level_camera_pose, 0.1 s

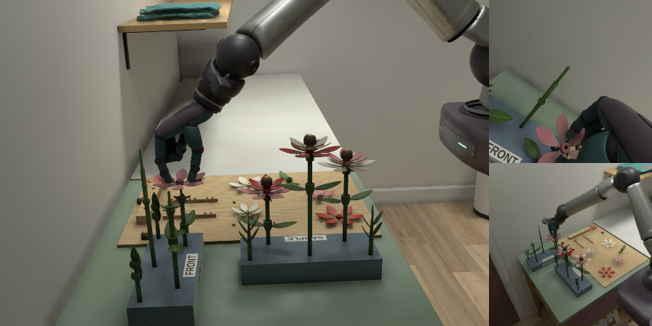R -131 347 924, 0 100 -7, -100 -1 -1, 15, tips 15 26 125, 15 66 126, 7 44 69, -10 41 61, -22 40 55. Base. Camera 532, -1 33 94, 100 4 0
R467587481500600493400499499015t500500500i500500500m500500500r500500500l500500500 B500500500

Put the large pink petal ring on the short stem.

R467588481500600493400500499000t501509498i501491498
